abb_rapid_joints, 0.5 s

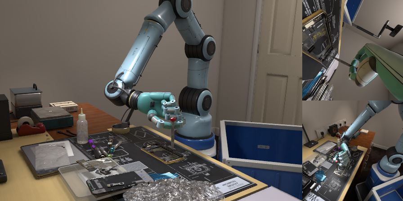R joints -57 -4 41 107 -106 -89 -48, 282 507 110, -50 84 -21, -86 -52 -2, 0, tips 21 45 128, 22 65 130, 8 53 75, -12 51 66, -26 49 60. Camera 180 1314 361, 21 -96 -21, -98 -21 2
MoveAbsJ [-56.8,-3.9,40.8,106.6,-105.6,-88.7,-47.8], vmax, fine, tool0;
g_MoveTo 0.0;
Set_thumb [21.2,45.4,127.6];
Set_index [22.3,65.0,129.5];
Set_middle [8.0,53.5,74.8];
Set_ring [-11.8,50.8,66.5];
Set_little [-26.1,49.4,60.4];

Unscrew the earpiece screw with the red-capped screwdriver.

MoveAbsJ [-56.8,-15.8,43.0,119.1,-83.4,-73.2,-49.7], vmax, fine, tool0;
Set_thumb [22.5,52.0,124.5];
Set_index [23.6,57.9,125.1];
Set_middle [8.0,52.6,75.4];
Set_ring [-11.9,51.0,66.1];
Set_little [-25.2,48.5,60.9];
